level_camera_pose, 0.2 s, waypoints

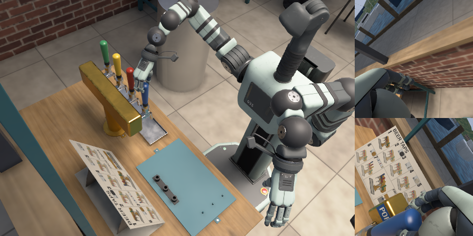R -71 860 756, 0 100 0, -56 1 -83, 24, tips 12 22 104, 20 58 105, 4 57 105, -8 35 48. L 271 694 247, -1 100 -1, 8 1 100, 81, tips 13 10 103, 18 -89 104, 3 -89 105, -11 -90 102. Base. Camera 1237, 5 81 58, 100 -7 0
R482715439500600500444501417024t500500500i500500500m500500500r500500500 L568674312499600499508501600081t500500500i500500500m500500500r500500500 B500500500

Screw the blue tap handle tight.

R482715439500600500411501454009t503524491i498488497m500489496 L568674312499600500508500600081
